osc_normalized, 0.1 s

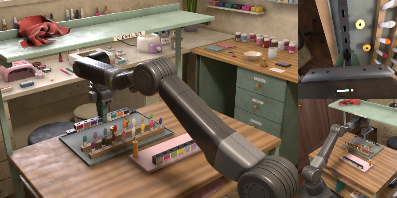R 763 267 61, 1 0 -100, -96 -29 -1, 21. Base. Camera -573 523 706, 87 -29 -39, -33 -94 -3

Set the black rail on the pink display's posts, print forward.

[-0.094, -0.080, 0.067, 0.000, 0.000, 0.000, 1.00, 0.000, 0.000, 0.000]
